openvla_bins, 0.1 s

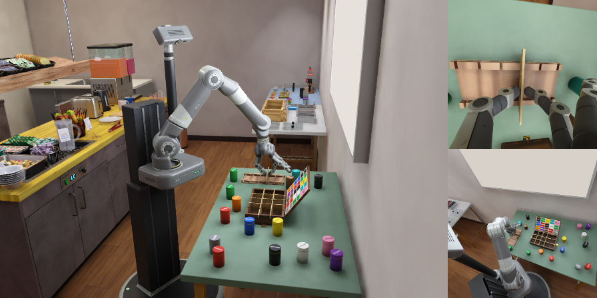R 241 128 2098, 15 94 31, 97 -8 -24, 7, tips 0 -17 176, 30 119 162, 0 13 178, -30 124 157. Base. Camera 864, -3 -94 -33

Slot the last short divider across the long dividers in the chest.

128 128 128 128 128 128 0 128 128 128 128 128 128 128 127 128 128 128 128 128 128 128
